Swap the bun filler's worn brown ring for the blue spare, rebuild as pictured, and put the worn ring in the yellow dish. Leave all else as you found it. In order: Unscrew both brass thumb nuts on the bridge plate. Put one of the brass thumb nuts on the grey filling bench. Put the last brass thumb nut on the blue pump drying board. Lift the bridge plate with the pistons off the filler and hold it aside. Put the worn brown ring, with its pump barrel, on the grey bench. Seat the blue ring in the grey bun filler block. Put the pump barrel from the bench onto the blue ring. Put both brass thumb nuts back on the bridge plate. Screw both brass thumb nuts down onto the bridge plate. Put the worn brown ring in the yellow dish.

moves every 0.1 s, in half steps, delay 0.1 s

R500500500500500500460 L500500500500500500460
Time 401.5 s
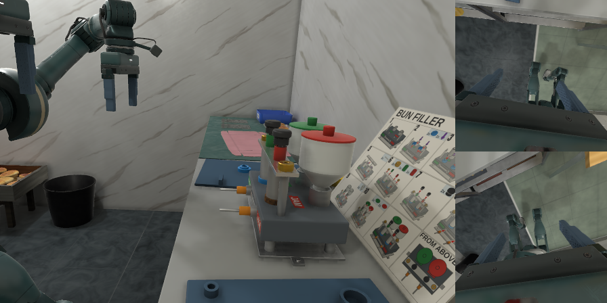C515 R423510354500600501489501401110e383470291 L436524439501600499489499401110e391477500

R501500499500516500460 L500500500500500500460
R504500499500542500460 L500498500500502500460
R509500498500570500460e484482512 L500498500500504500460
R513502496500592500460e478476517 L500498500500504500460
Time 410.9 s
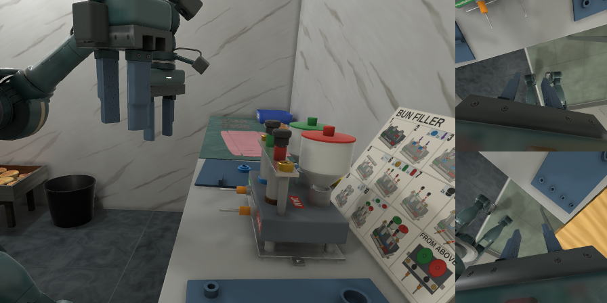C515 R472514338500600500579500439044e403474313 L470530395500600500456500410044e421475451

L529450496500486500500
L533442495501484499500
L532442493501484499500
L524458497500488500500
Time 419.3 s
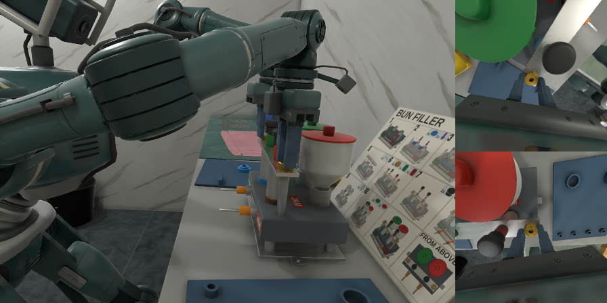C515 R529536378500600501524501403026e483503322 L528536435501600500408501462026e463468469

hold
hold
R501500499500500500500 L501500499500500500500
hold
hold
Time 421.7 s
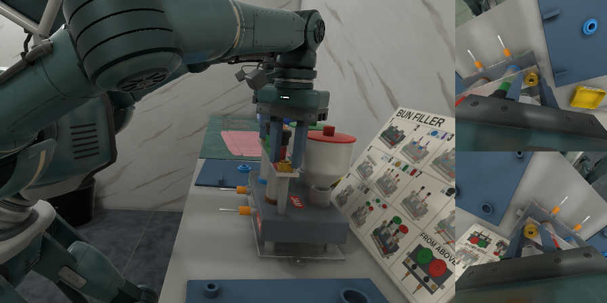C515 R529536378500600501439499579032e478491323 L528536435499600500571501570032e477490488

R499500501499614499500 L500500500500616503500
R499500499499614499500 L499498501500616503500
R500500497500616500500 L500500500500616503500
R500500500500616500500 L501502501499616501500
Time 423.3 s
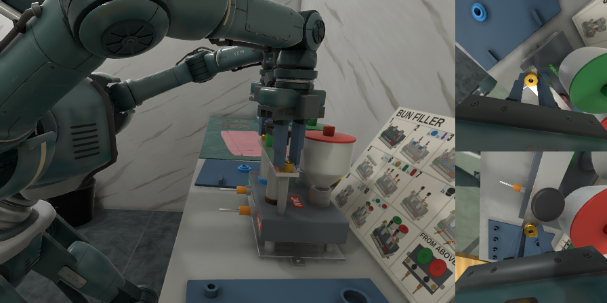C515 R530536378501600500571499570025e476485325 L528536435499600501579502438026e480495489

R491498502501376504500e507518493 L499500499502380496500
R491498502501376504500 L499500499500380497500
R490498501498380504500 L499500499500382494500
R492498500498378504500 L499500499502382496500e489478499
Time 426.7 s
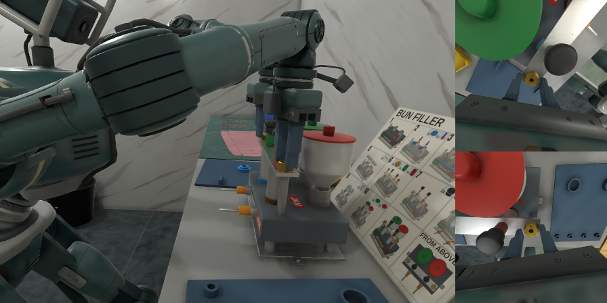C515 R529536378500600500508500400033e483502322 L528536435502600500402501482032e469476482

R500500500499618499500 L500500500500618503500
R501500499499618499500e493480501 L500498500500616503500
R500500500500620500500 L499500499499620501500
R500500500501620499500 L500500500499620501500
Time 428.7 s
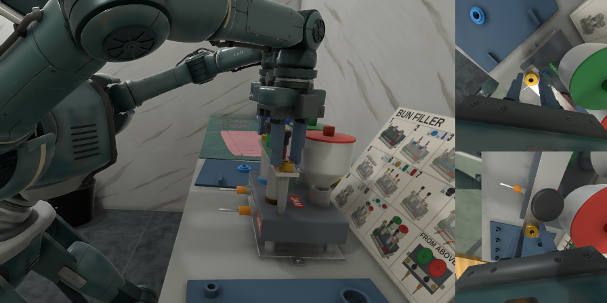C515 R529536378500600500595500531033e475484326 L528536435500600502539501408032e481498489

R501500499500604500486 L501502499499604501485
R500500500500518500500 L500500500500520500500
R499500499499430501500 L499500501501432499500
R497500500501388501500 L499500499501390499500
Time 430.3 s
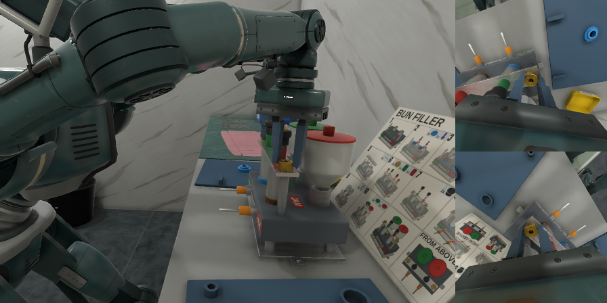C515 R529536378501600500405501530026e480496322 L528536435498600498526503597026e476488488

R499500499501380501500 L500500497504382496500
R499500499500382503500 L500500497503384497500e487472488
R499500499500380503500 L500500497503382497500
R499500499500384503500 L499500499503386497500
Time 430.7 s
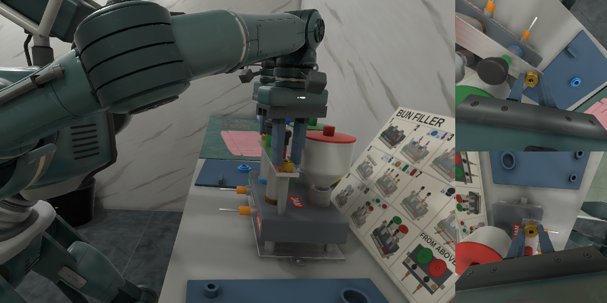C515 R529536378501600500417501444026e481498322 L528536435500600498441502581026e473483486

R499500499500382503500 L499500499503384497500
R499500499498382504500 L500500500501384499500
R499498499497382503500 L500500500501384499500
R499498499499382501500 L500500500501382499500e484472474
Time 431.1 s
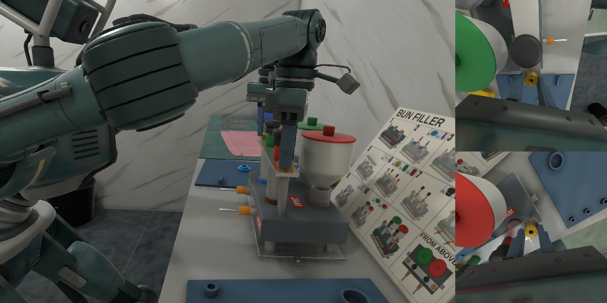C515 R529536378500600501492501400026e483502322 L528536435501600499400501506026e471478483

R499498499499388501500 L500498500501390499500
R499498499499430501500 L500498500501432499500
hold
hold
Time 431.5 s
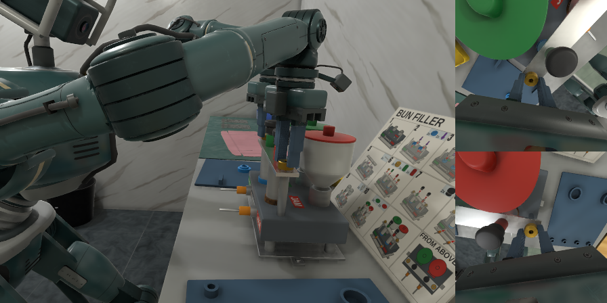C515 R529536378500600501544501410026e483503322 L528536435501600500411501455026e469475480

hold
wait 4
R499500499499550499510e496484501 L499498499500550500510
R499500499499600499506e489468499 L499498499500600500506
R500500500497618500500e487464504 L499498499499616501500
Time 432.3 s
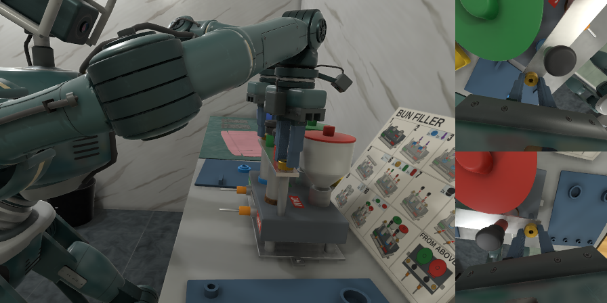C515 R529536378500600500521500402032e482500322 L528535435501600499402501480032e470477482

R500498500500620500500 L500500500499618501500
R500500500500618500500 L501500501499618501500
R500500500499618499500 L500500500500618503500
R501500501499618499500 L500502497500618503500
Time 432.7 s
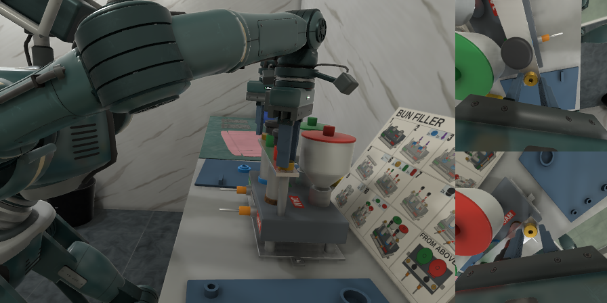C515 R529536378500600500436500423032e481496322 L528535435500600498423501564032e473482486

R499500501500618500500e491482502 L499502499499618501500
R499500501500620500500 L500500500499620501500e509518508
R500498500499620499500 L500500500499620501500
R501500499499618499500 L500500500500618503500
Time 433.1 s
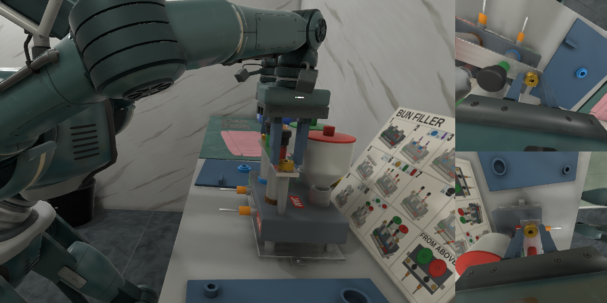C515 R529535378500600500400500502032e479492323 L528535435499600499502501600032e476487487

R500502500499618499500 L500500500500618503500
R500500500499618499500e488478505 L500500500499618501500
R499500501500616497500 L500500500499616501500
R500500500499618499500 L500500500500618503500e506512500
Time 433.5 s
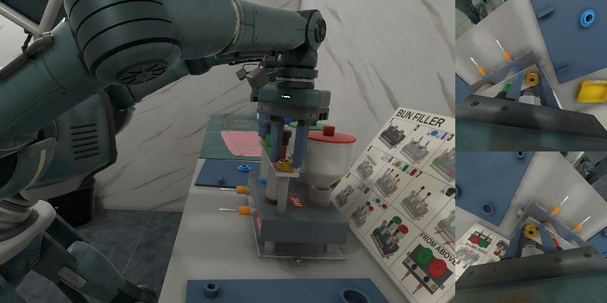C515 R529536378500600500439500579032e477488324 L528535435499600500579501561032e478492488

R500500500500620500500 L500500500500620503500
R500498500500618500500 L500500500500618503500
R500500500499618499500 L499500501500618503500
R500500500499620499500 L500500500500620503500
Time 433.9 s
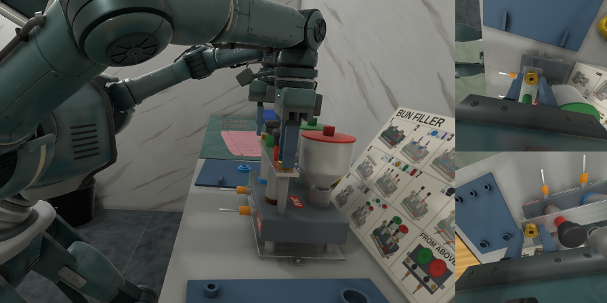C515 R529535378500600500525500597032e475485326 L528535435499600501597501476032e480495488

R499500501500618500500 L500500500499618501500e504510502
R500500500499618499500 L501500499499618501500
R500500500499618499500 L500500500500618503500
R499500499500620500500 L500500500500620503500
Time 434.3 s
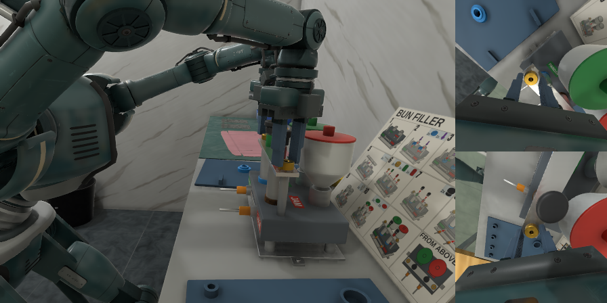C515 R529536378500600500591500541032e473481328 L528535435501600501542501409032e481498489

R499500499500602500486 L500500500500602503487
R500500500500518500500 L500500500500518500500e500496500
R501500501500430500500 L500502500500430500500
R497500503501388501500 L500502497501390499500
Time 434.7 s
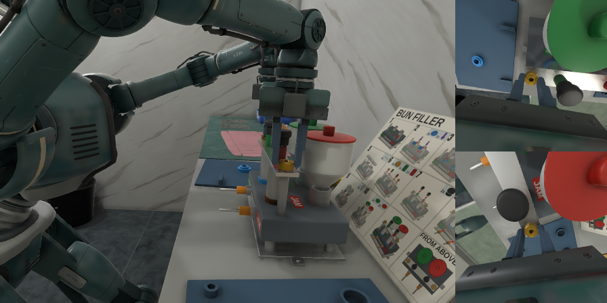C515 R530536378500600500600500503026e473480328 L528535435501600502505502400025e481498489

R497500503501378501500e511520488 L500502497500382497500
R497500503501378501500 L500502497500380497500
R497500503500376503504 L499502499500378497500e493484498
R496498501500378503500 L499502499500380497500
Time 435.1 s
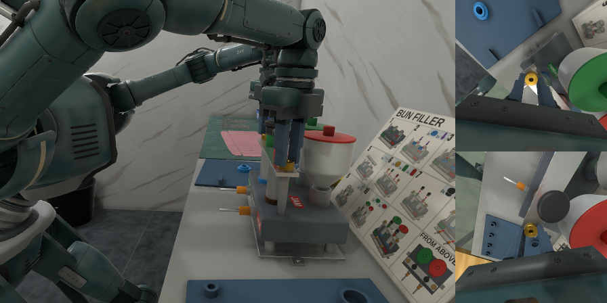C515 R530536378501600500561500580025e475484326 L528535435499600502580502441025e480495488

R496498501500380503500 L499502499500382497500
R496498501501376504500 L499502499500380497500
R497498500500378503500e509518495 L499502499502382496500e490480498
R497498500501380501500 L499502499502382496500
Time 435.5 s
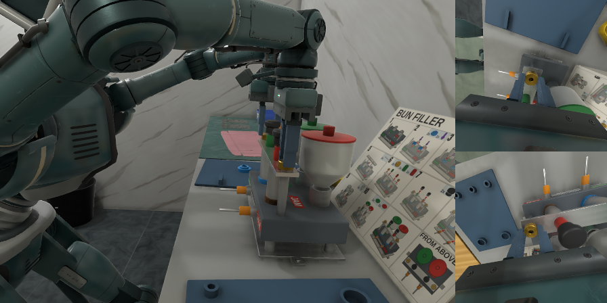C515 R530536378500600500475500597025e477489324 L528535435498600500597502525025e478492488

R497498500501380501500 L499500499503380497500
R497498500500380503500 L497500497501382499500
R497498500501376501500 L497500497501380499500e488476495
R499498499501378501500 L497500497500382497500
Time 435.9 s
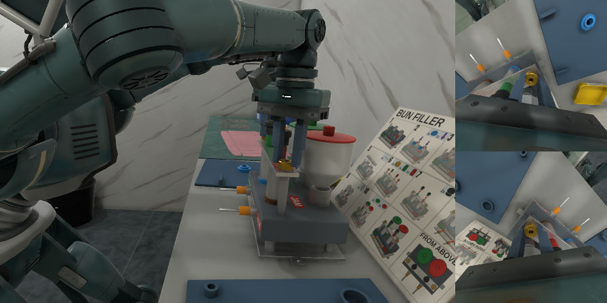C515 R530536378500600499409501541025e479493323 L529535435499600499541502591025e476488488

R499498499501380501500e506512497 L497500497503380497500
R499498499500380503500 L497500497501380499500
R499498499500380503500 L497500497501380499500
R499498499500382503500 L497500497501382499500
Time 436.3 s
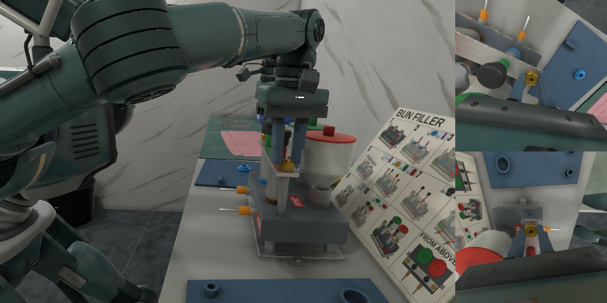C515 R529536378501600500412501453025e481496322 L529535435500600498454501589025e474484486

R499498499500382503500 L497500497500382497500e484472485
R499498499500382503500 L497500497500382497500
R500498500500382503500e504508502 L499500499500380497500
R500498500500382503500 L499500499500380497500
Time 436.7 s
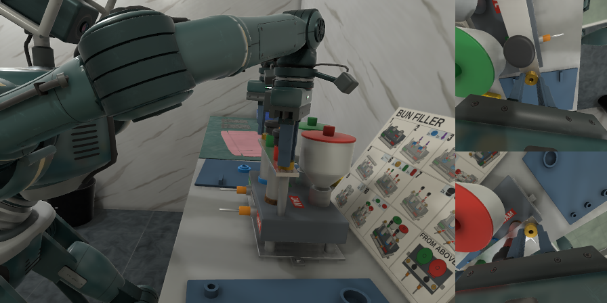C515 R529535378500600500482500402025e482500322 L528535435501600499402501519025e470478483

R500498500499390501500 L499500499503390497500
R500498500500430500500 L499500499501430499500
R500498500500476500500
hold
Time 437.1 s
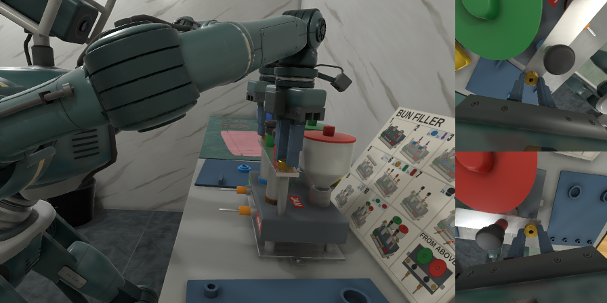C515 R529535378500600500544500410025e483501322 L528535435501600500410501457025e469475480

hold
R500498500500550500510 L500500497500550500510
R500498500499600499508 L500500497499600501508
R500500500499616499500e493482501 L500500500499616501500
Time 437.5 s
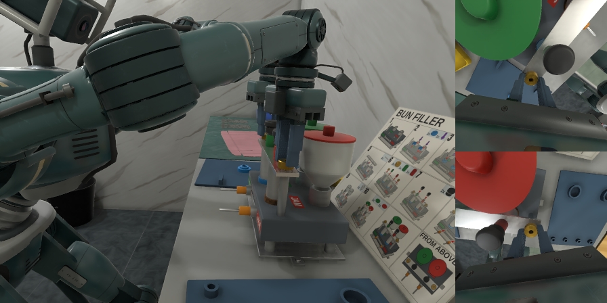C515 R529535378500600500520500402033e482500322 L528535435501600500402501481034e470477482

R499500501500616500500 L501500501499618501500
R500500500500618500500 L500500500499618501500
R500500500500620500500 L500500500499620501500e511520512
R500500500499618499500 L500502500500618503500
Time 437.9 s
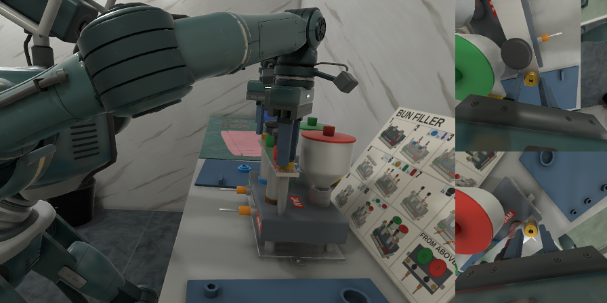C515 R529535378500600500436500423033e481497323 L528535435501600498423502564033e473483486

R499500499499620499500e490478501 L499500499500620503500
R500500500499620499500 L500500500499620501500
R500500500501618499500 L500500500499618501500
R500502500501620499500 L500500500500618503500
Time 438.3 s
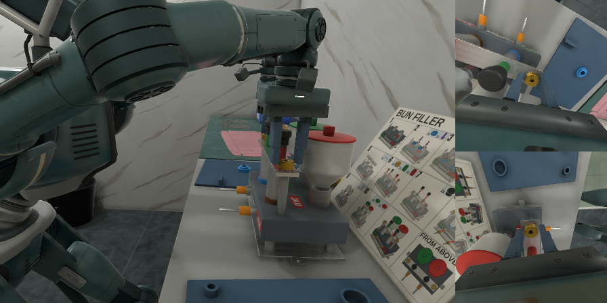C515 R529535378500600500400500502033e480493323 L528535435499600498503502600033e476488488

R500500500499620499500 L500500500500620503500
R499500501499616499500e491480508 L500500500499618501500e508514503
R500500500500618500500 L500500500499618501500
R500500500500620500500 L500500500500620503500
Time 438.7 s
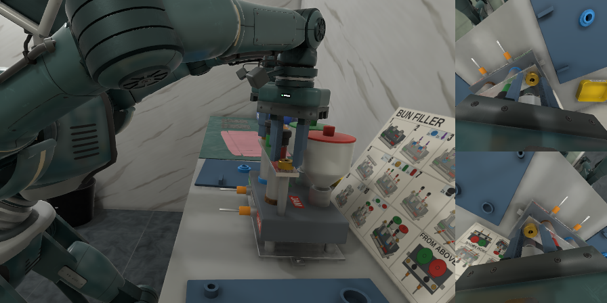C515 R529535378500600500439500580033e478490324 L528535435499600500580501560033e478492488

R500500500499618499500 L500502500500618503500
R500500500499618499500e488476508 L500500500500618503500e504510502
R500500500500618500500 L500500500499618501500
R500498500499618499500 L500498500499618501500
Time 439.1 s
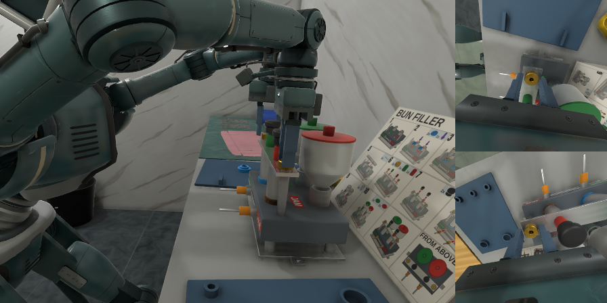C515 R529535378500600500524500597033e476485325 L528535435499600501597501475033e479495488

R500500500499620499500 L501500501500618503500
R500500500500620500500e487476512 L500500500500620503500
R499500499500618500500 L499500499500618503500
R500500500499616499500 L500500500500618503500
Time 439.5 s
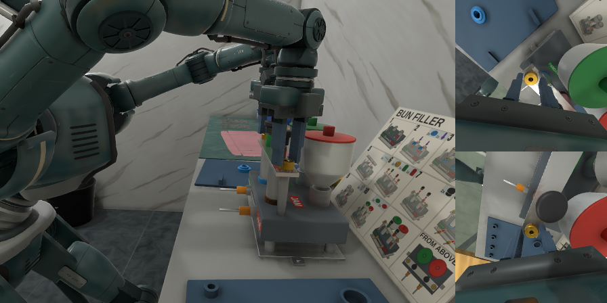C515 R529535378500600500591500541033e473480328 L528535435500600502540501408033e481498489

R500500500499600499485 L501500499500602503486e501506501
R500500500500518500500 L500502500500518500500
R497500500501430501500 L500500500501430499500
R497500500501388501500 L497500497501390499500
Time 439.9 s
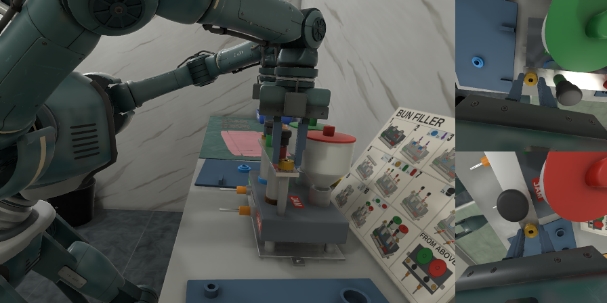C515 R530535378501600500600499503027e473480328 L528535435501600502503502400027e481498489

R497500500500380503500 L497500497500380497500
R497500500500378503500 L497500497500378497500e492482497
R497500500500378503500e510518493 L497500497500378497500
R497498500500378503500 L497500497500378497500
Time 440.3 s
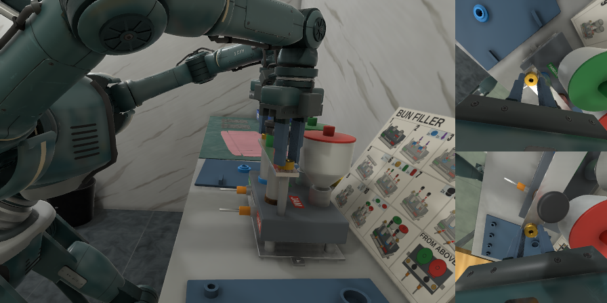C515 R530535378501600500560499580026e475485326 L528535435499600502579502439026e480495488

R497498500500380503500 L497500497499380496500
R497498500500382503500 L497500497499382496500
R497498500500382503500 L499500496499380496500
R497498500501380501500 L499500496502378496500e490482498
